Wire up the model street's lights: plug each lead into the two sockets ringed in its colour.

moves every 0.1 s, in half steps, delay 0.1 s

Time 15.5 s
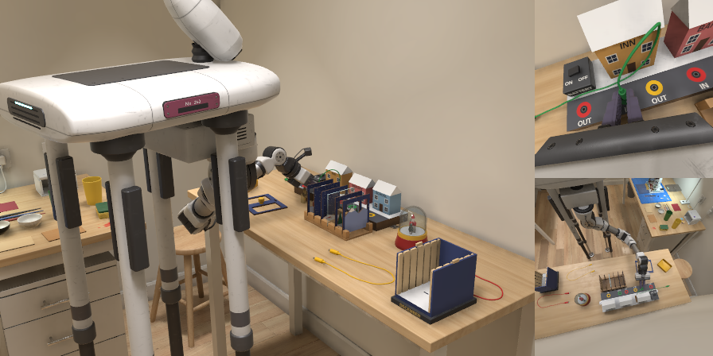C519 R543686758567566535546500411011e441678680

hold
hold
hold
R494492497
R481476491
R468456483500504500500
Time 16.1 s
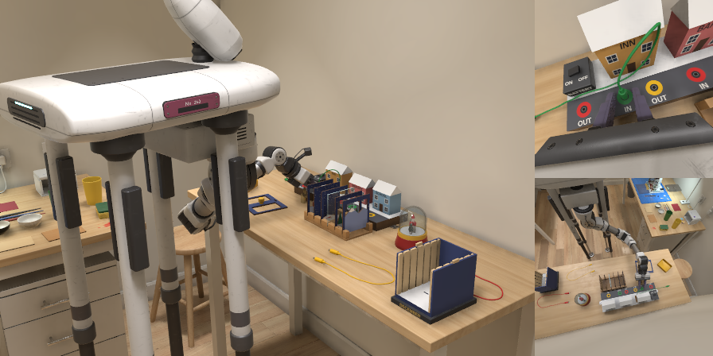C519 R543686758567566534546500411030e441678680

R459440475500514500500
R462438473499524501500
R476448476500532503500
R491466478500540503500
R501482477500552503500
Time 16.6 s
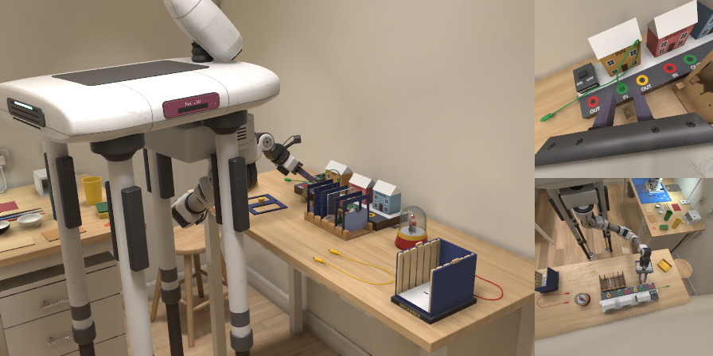C519 R535672752571566525532501405030e434672681

R501492472500558503500
R492502461501560501500
R481512450501560501512
R472520442500560503500
R470526438500560503500
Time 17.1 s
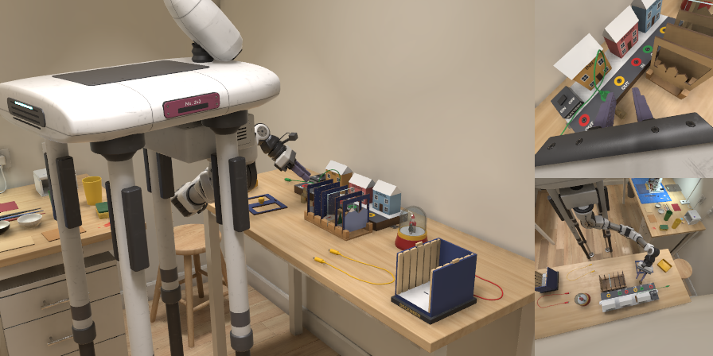C519 R533671743573568489483502401030e436665686

R479528438500560503500
R484524444500560503500
R484516450501562504500
R479512457501558504500e509458527
R483514461500548503500e497452524
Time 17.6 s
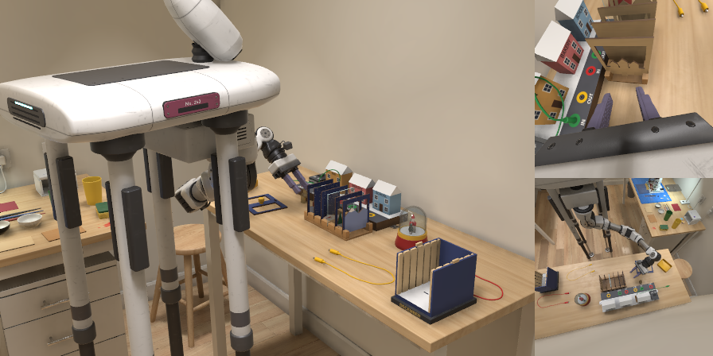C519 R527677728555570454435501424042e439663690

R489518467500534503500e492460515
R500524467500520500500e493476507
R507524475500510500500e491484502
R503516486e496492501
hold
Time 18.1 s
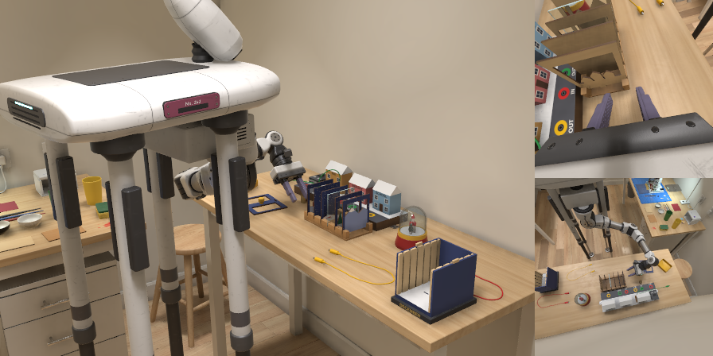C519 R526682720539571441417500445042e438654693

R500500500500500500500
hold
R503504497
R503514489
R507524480
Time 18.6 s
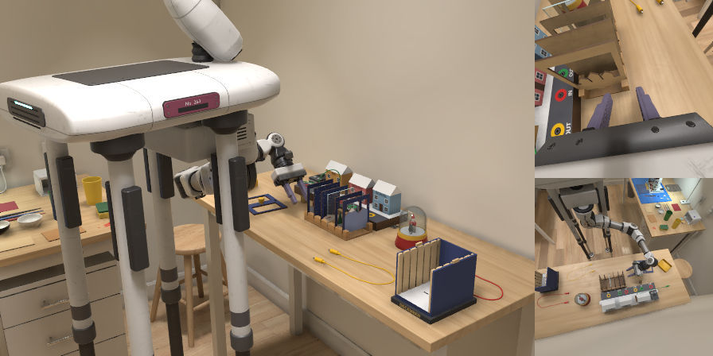C519 R526683719539571441416500445042e437654693

R510530478
R512528481
R511524482
R509518486
R506512492
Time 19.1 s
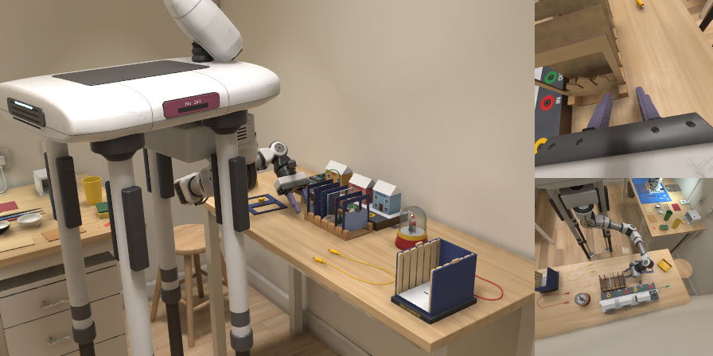C519 R529690714539571441416500445042e437658691

R503506494
hold
R501502499
R500500500500500500460
R500500500500500500460
R500500500500500500460
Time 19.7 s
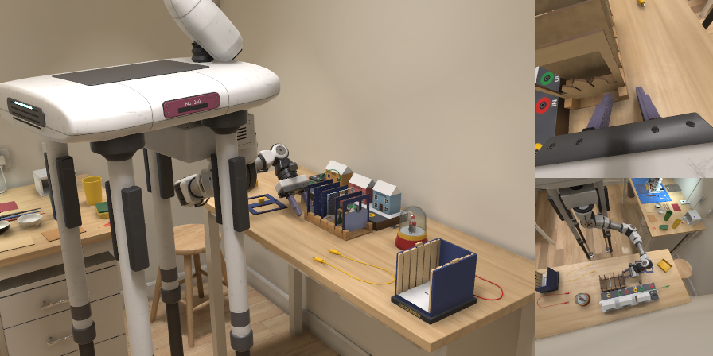C519 R530691713539571441416500445042e437660690

R500500500500500500466
hold
hold
hold
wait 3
R493500498
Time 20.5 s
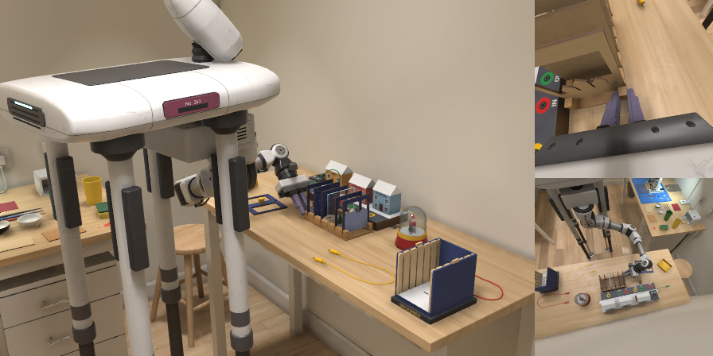C519 R529691713539571441417500445013e437660690

R485498495
R476498495
R472498493
R468500491
R465500491
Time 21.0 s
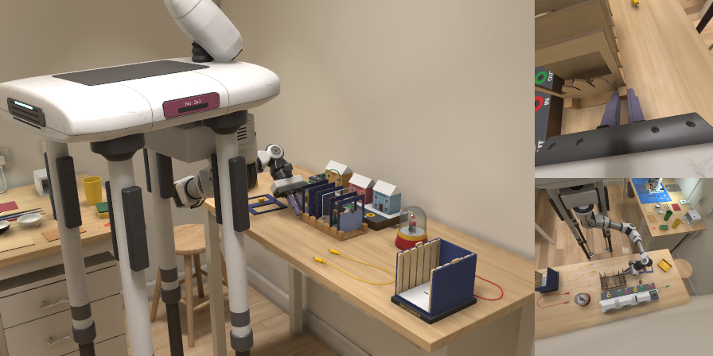C519 R524691711539571441417500445013e434660688

R462500491
R461498490
R459498488
R461498490
R461498490e467486481
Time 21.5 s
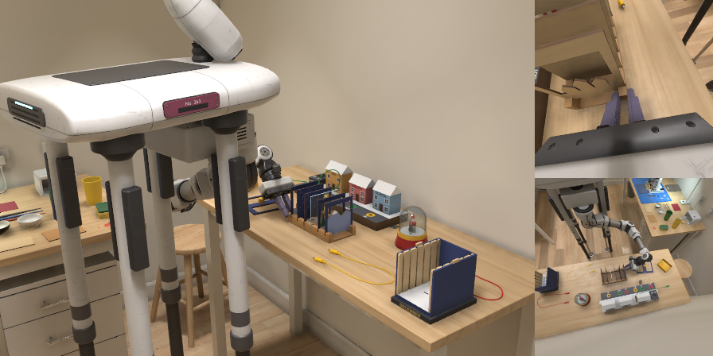C519 R515691709539571441417500445013e427661683

R459500491e461472484
R461500490e464474484
R464498490e473490482
R468498491
R469498493
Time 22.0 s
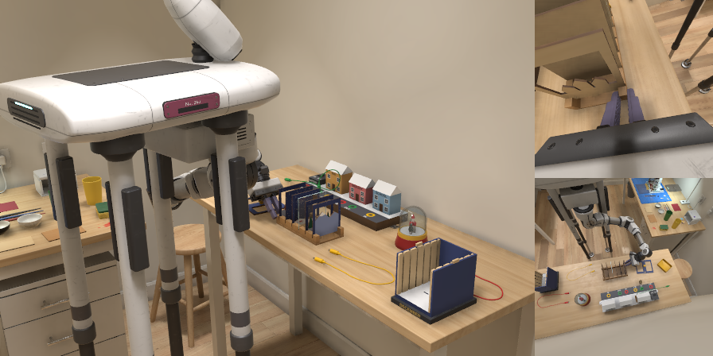C519 R505691706539571441417500445013e418657678

R475500493e482492486
R479500495e483486491
Re490490495
R494498500500500500517
hold
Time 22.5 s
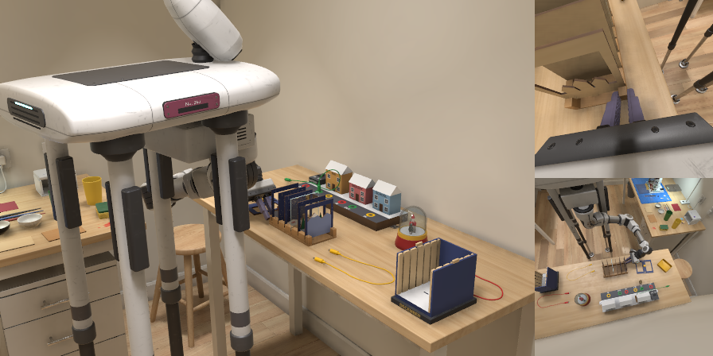C519 R500691705539571441417500445013e414656675

hold
hold
hold
hold
R501500501
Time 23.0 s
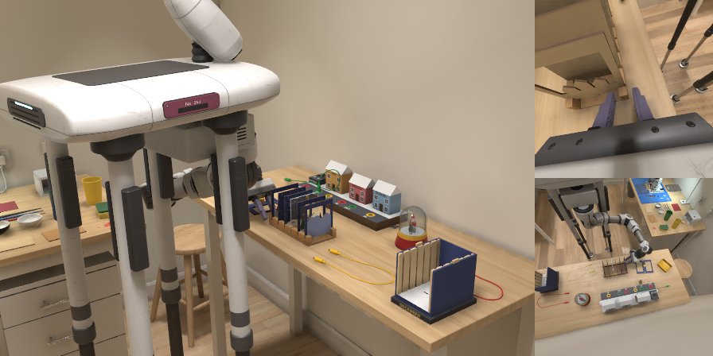C519 R500691705539571441417500445030e414655675

R495490510
R489476518
R483468523e494460514
R482464525e491444517
R483468523e494452514
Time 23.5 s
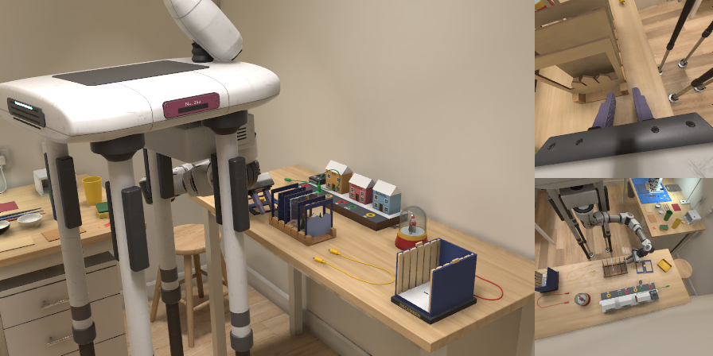C519 R497686709539571441417500445030e414652676

R488474519
R494486511
hold
hold
hold
R506476503
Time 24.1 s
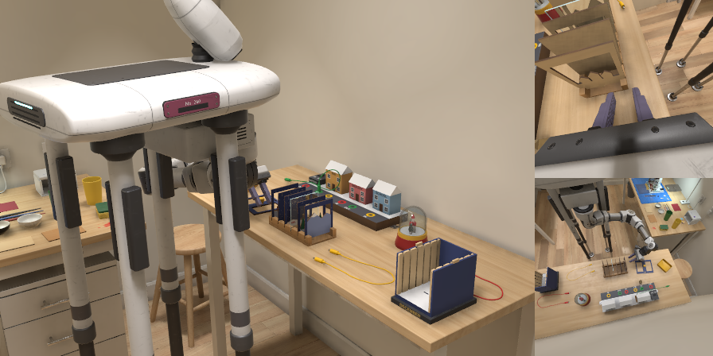C519 R495681712539571441417500445030e413645678

R512452510503500503500
R530428518508500506500
R547418522514500509500
R562422514519502512500
R569436499522502512500
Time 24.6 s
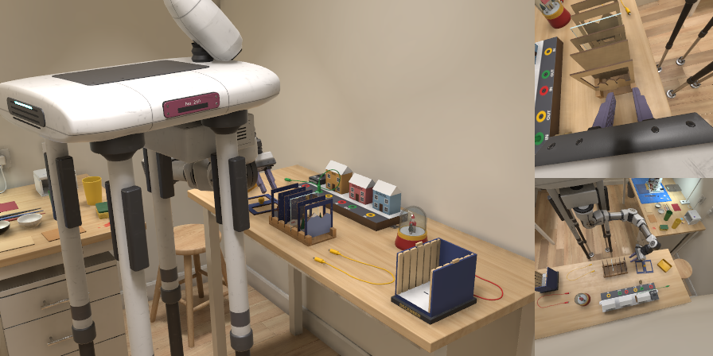C519 R501668715536575445417500445030e416636684

R576450477523500514500
R580462457528500515500
R585476439529500517500e538436527
R587486426529500517500e548434529
R586494416529502517500e561432531
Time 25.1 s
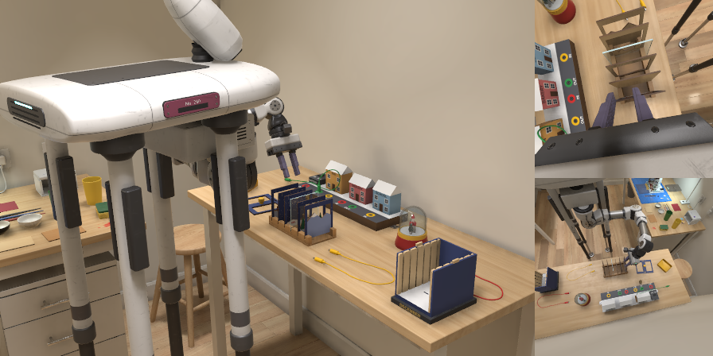C519 R521656708524590464416501446030e426620693

R585500412529502517500
R583508410527500518500
R582512412526500517500
R582514412528502515500
R582516412528502515500
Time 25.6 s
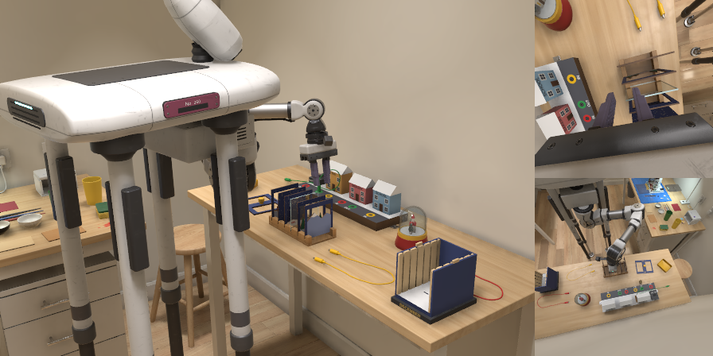C519 R543656685508599487415500447030e448602701

R583518413528500515500e667456505
R586520416528500515500e679486497
R590520418528500515500e682490480
R590522418526502517500e685486456
R593522421526502517500
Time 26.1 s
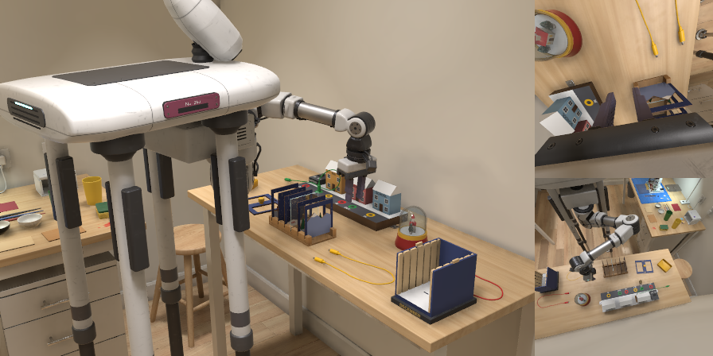C519 R565661663494599512415501447030e491593702

R594524422528502515500
R597522425528502515500
R600520428529502517500
R605520434529502517500e638522372
R608520440529502517500e623530361
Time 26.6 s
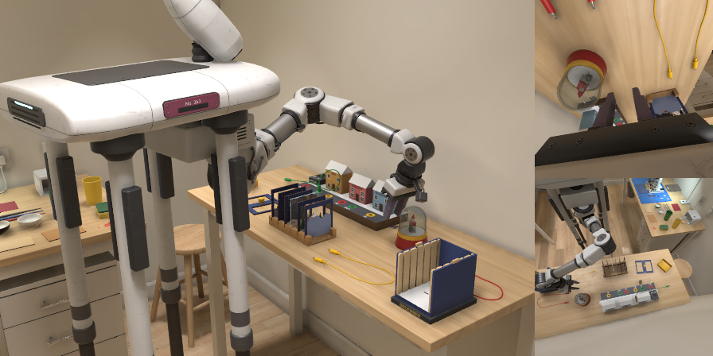C519 R590667644479591535414500448030e535593680

R609520444529502517500
R607524451528502515500e592558346
R595530462523504514500e570566355
R578532472521504511500e548570372
R549534485514502506500e527558413
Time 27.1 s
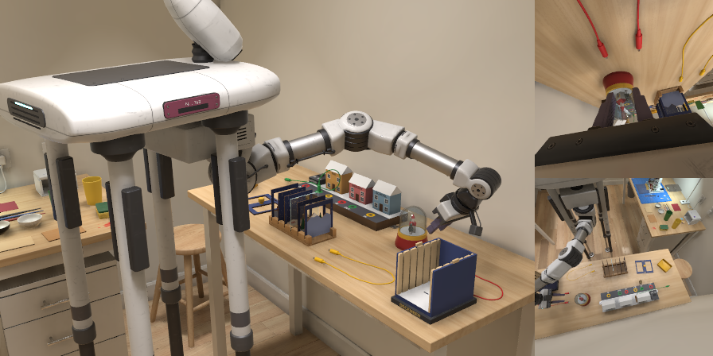C519 R617673630467576556414500449030e561605642

R526536496507502505500
R511524503
hold
hold
hold
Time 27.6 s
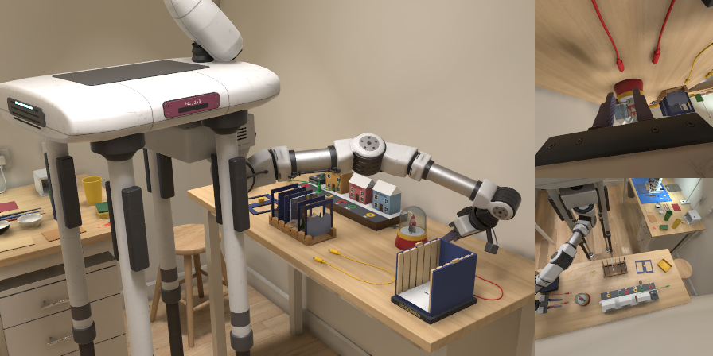C519 R624679628464570561414500450030e565615629

R497520503
R494538503
R493548504
R494546503
R496542504
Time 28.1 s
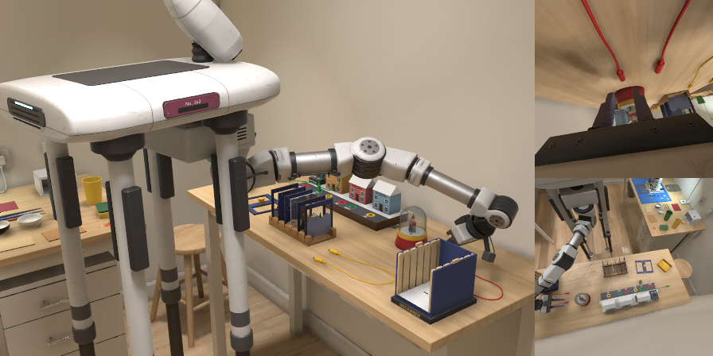C519 R623686629464571561414500450030e565618629

R497540503
R497530503
R499522501
hold
hold
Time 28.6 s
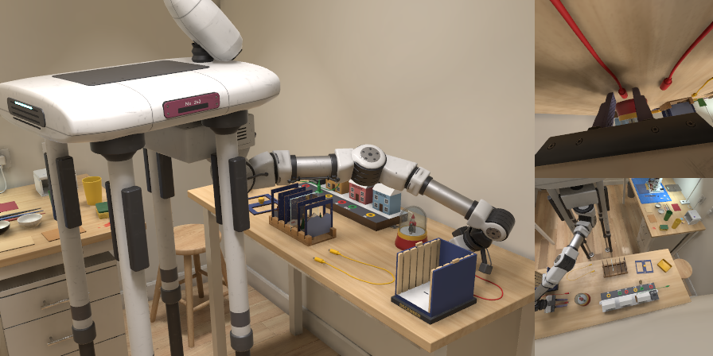C519 R622694630464570561414500450030e566623629

hold
R500502500500500500470
hold
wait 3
R499502499500500500500
hold
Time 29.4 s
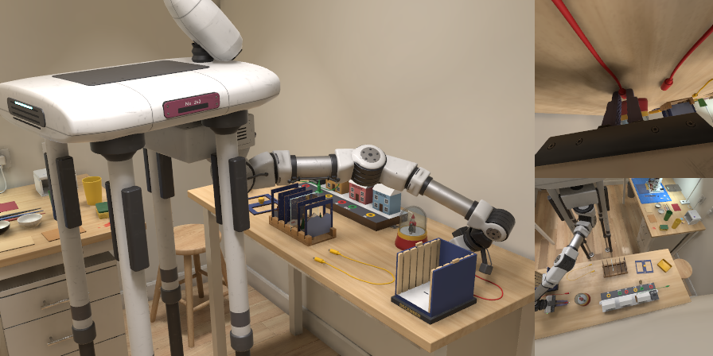C519 R623694630465570562413500450011e566623629

hold
R500496500
R500482500
R500468500
R500460500
R500470500
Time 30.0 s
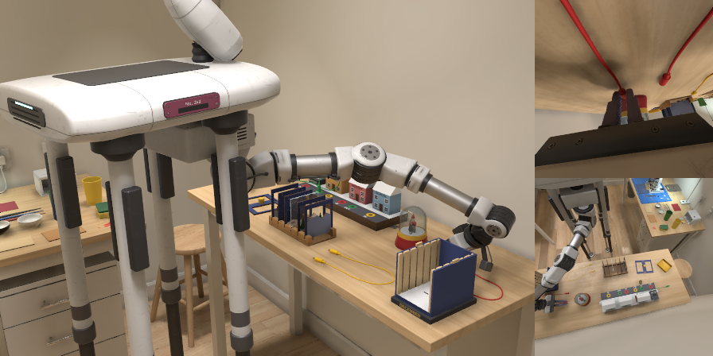C519 R623691630465570562413500450011e565621630

R500484500
hold
hold
hold
R498476504500498497500
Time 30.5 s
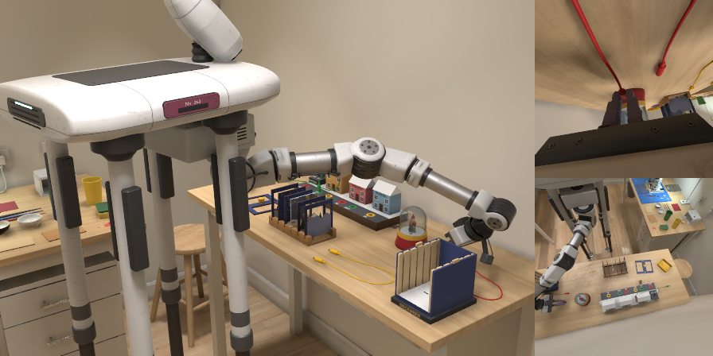C519 R622687629465570562413500450011e565619630

R497450511500494494500
R489420524501488486500
R480404532504480480500
R474392540505474473500
R467392541506472471500
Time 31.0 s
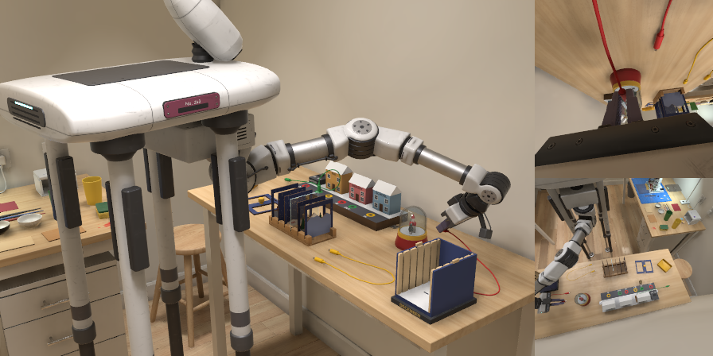C519 R620670634467573559420511441011e562607639

R460394539506470471500
R454398539506470471500
R449402536506470471500e434410552
R445404534504470469500
R439406531506468468500e423428552
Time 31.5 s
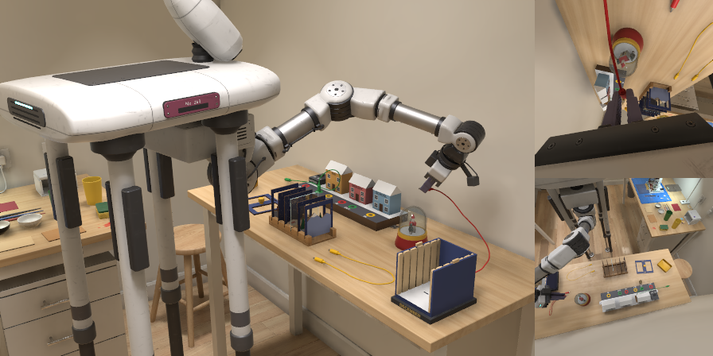C519 R608643644473579555443533424011e549584656

R435412532506468468500e425458566
R430420534506466468500e424480574
R426428535506466465500e422490574
R422440536507464464500e417492570
R419454539506462462500e411492565
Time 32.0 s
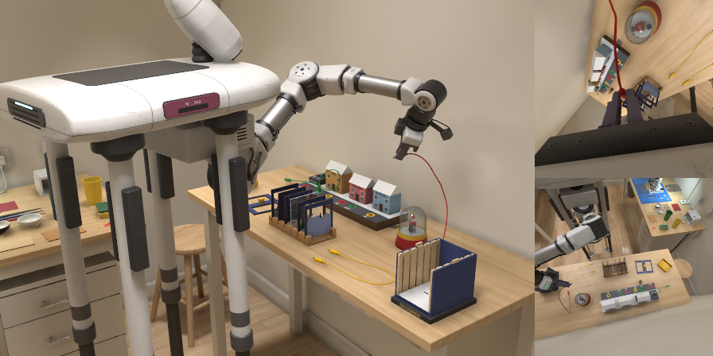C519 R590622653483583552480549415011e528573672

R416466541506462462500e405494559
R414474543506462462500e400496553
R413476541507462461500e396494546
R415476540507460461500e393494538
R420480540506462462500
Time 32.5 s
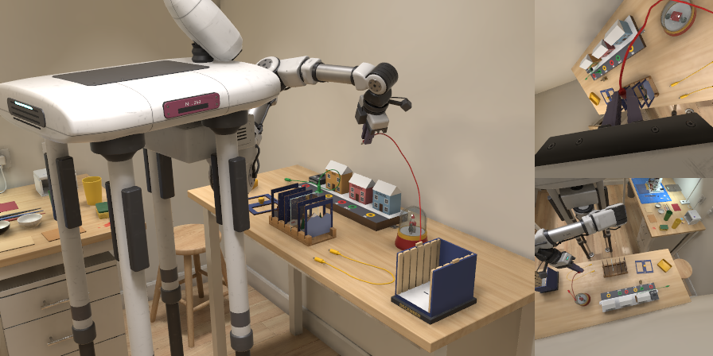C519 R568614663495584554527553420011e503571686

R427490542506462462500
R438506548505466463500
R449524554504468466500
R463548563504470469500
R474570570504470469500
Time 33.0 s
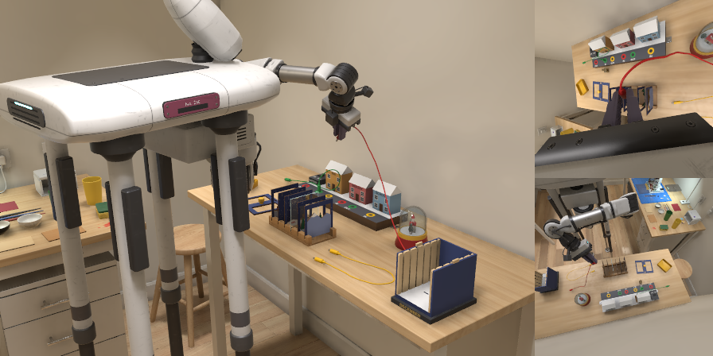C519 R552615675505581558566541437011e477573693

R490586572506470471500e451552529
R501594572506472471500
R514598569505474473500
R522600566504478475500
R530602565504480475500
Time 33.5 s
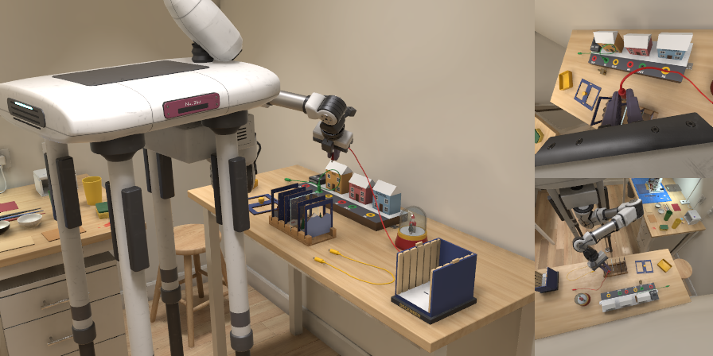C519 R551638694510577563588524458011e466585699

R532604565504480478500
R535604563504480478500
R537604561504482480500
R534600561504484480500
R530592557502486485500
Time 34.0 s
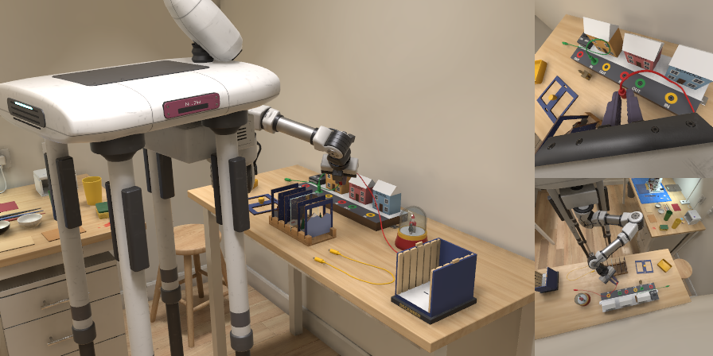C519 R559665710513573568597507475011e470600705

R520572546502490490500
R513550535502494493500
R506524519
hold
R501500501
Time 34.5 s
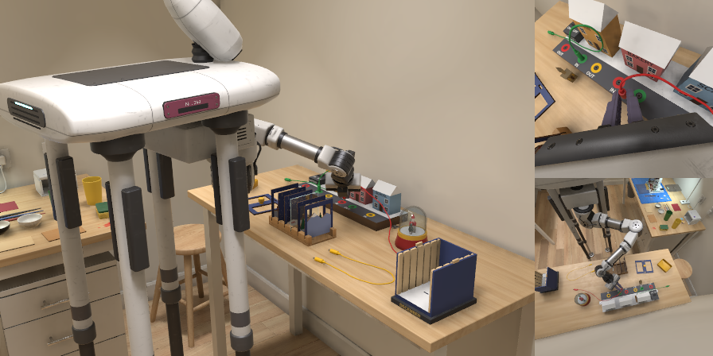C519 R563678720514571569598499481011e473612707

hold
hold
hold
hold
R499476493500502500500
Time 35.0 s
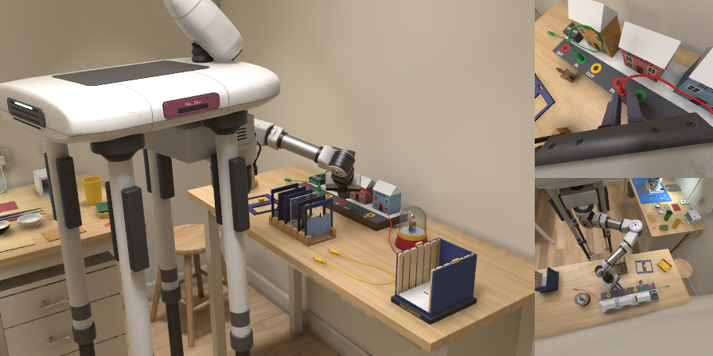C519 R563678720514571569598500481011e473612707

R495452483500506500500
R486428467500516500500
R477418456500524500500
R466418463500524500500
R459426478500522500500
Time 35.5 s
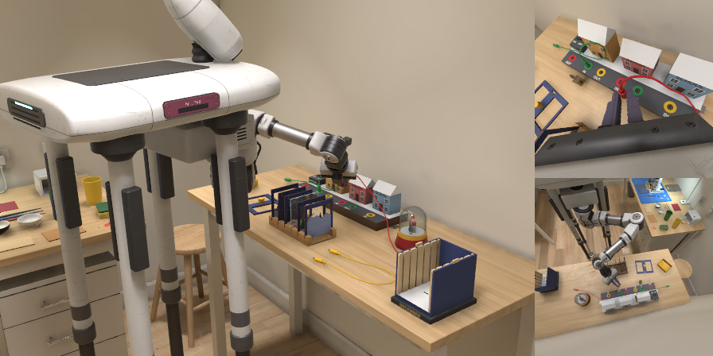C519 R559663712522570567595499469011e466605706

R450428505500522500500
R441424527500520500500
R434418549500520500500
R435418562500518500500
R439416572500518500500
